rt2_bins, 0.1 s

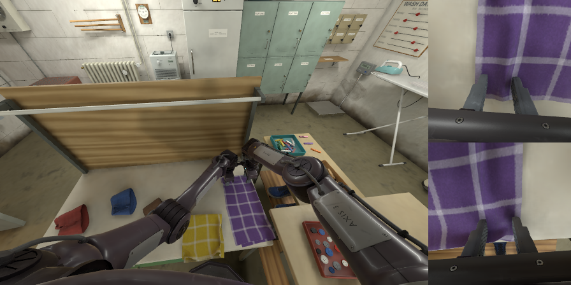R 604 -110 814, 0 0 -100, 96 28 0, 34. L 570 5 814, 1 0 -100, -96 -28 -1, 33. Base. Head 9 45. Camera 137 12 1551, 70 11 -71, 15 -99 0

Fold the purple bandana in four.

0 127 128 128 128 128 128 194 127 128 128 128 128 128 194 128 128 128 128 128
